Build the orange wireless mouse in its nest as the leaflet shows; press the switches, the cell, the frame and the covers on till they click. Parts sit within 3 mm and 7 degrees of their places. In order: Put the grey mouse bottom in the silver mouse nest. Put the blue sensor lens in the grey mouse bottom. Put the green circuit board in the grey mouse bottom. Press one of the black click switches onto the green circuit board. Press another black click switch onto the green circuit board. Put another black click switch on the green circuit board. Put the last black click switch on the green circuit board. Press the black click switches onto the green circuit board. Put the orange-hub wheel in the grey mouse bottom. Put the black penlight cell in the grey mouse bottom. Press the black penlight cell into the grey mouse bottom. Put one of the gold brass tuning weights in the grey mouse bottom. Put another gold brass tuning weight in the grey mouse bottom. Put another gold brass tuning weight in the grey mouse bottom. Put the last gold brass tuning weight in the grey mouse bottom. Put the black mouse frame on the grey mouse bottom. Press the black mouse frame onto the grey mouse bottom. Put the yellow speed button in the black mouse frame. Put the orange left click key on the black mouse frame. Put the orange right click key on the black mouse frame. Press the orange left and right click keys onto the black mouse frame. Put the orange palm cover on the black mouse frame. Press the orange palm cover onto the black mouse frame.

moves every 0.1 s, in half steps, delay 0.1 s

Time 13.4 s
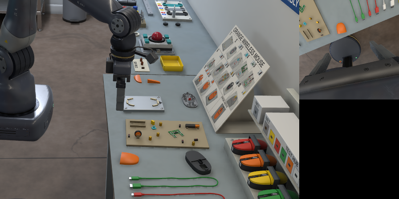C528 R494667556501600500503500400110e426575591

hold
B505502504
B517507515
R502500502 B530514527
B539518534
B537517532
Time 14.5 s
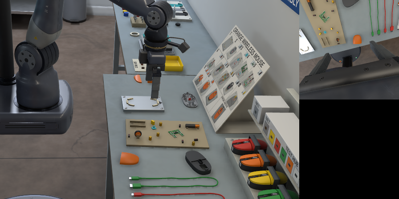C528 R516667577501600500514500401110e444575604

hold
hold
hold
R506500518500506500460
R516502538500512500460
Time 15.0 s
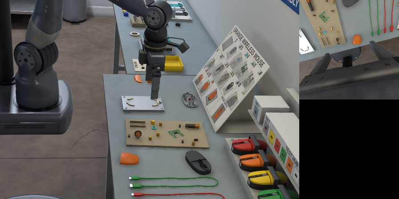C528 R516667577501600500514500401110e445575604

R524508560500520500460
R530514572500528500460
R536522588500536500460
R540530598500542500460
R540536600500544498460
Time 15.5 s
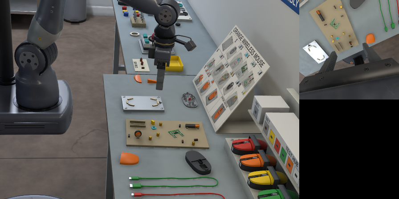C528 R525672599500600500484500401064e451576609

R540540600500548498460
R540542598500550498460
R540546598502550500466
R538548596502550500500
R538550596500552498500
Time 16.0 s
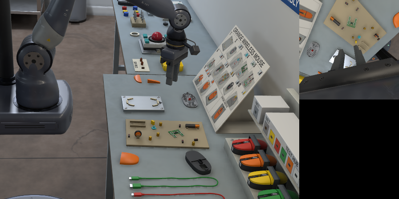C528 R536684626500600500442499418019e465583618

R538552594500552498500
R538554592502550498500
R538558590502548498500
R536560588502548498500
R534560584500544500500
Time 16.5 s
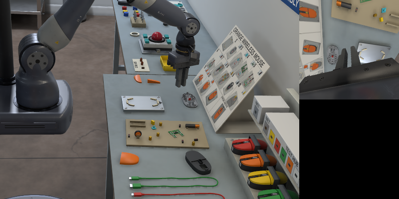C528 R547700651500600500412500453012e480595631

R530558574500538500500
R524554558502530498500
R516548544502524498500
R508538526502516498500
R504528510500510498500
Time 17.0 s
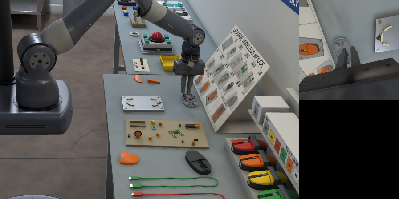C528 R553714666500600500402500478012e489607640

R502514500
hold
R498498498
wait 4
R496496496
hold
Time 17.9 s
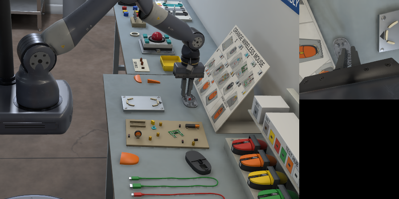C528 R553716667500600500402500480012e490608641

hold
hold
R496510504
R494524508502500502500
R496530508
R498526502
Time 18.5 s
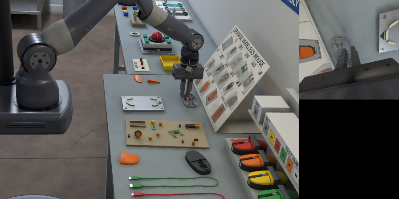C528 R552718668500600500402500480012e490610642

R498520500
R498516498
R498512498
R498508498
hold
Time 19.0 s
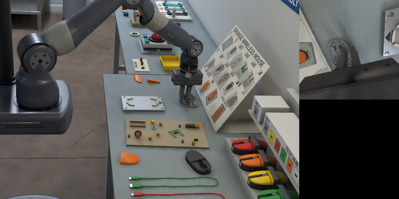C528 R552724668499600500402499480012e492613642

hold
hold
R498498498500500500488
hold
hold
hold
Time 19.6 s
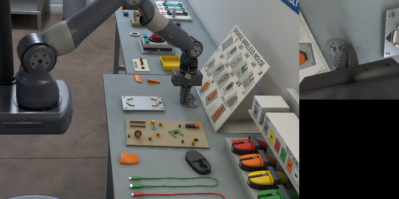C528 R552725668499600500402499480002e493613643

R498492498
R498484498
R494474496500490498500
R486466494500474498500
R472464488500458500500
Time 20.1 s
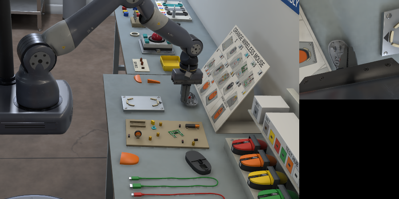C528 R552721668500600500403500474001e490610642

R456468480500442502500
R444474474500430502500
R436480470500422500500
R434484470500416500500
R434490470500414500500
